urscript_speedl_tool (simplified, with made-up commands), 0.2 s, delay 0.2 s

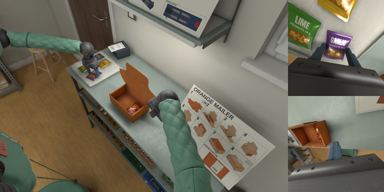R 46 803 547, -25 93 28, 63 38 -68, 0. L -361 926 985, 0 100 0, 87 0 -50, 66. Base. Camera 948, 0 77 64, 100 0 0

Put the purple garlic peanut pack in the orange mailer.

right: speedl(in_tool([-0.002, 0.000, -0.001, 0.00, 0.00, 0.00]), a=5)
right: rq_move(255)
left: speedl(in_tool([-0.004, -0.002, -0.003, 0.00, 0.00, 0.00]), a=5)
left: rq_move(126)
set_base([0.000, 0.000, 0.00])
